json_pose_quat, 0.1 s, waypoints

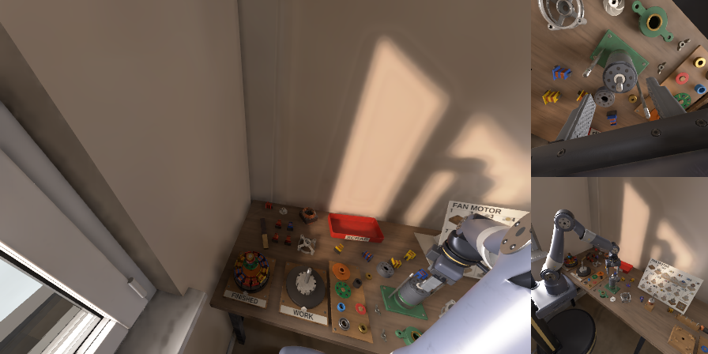R 424 -226 194, 0 0 -100, -85 52 0, 70. Base. Camera 24 180 764, 77 24 -59, 30 -95 0
{"arm": {"position": [0.424, -0.226, 0.194], "rotation": [0.001, -0.490, 0.872, -0.001], "gripper": 0.070}, "base": [0.000, 0.000, 0.000]}

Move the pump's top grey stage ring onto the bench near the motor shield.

{"arm": {"position": [0.424, -0.225, 0.138], "rotation": [0.002, -0.490, 0.872, 0.000]}}
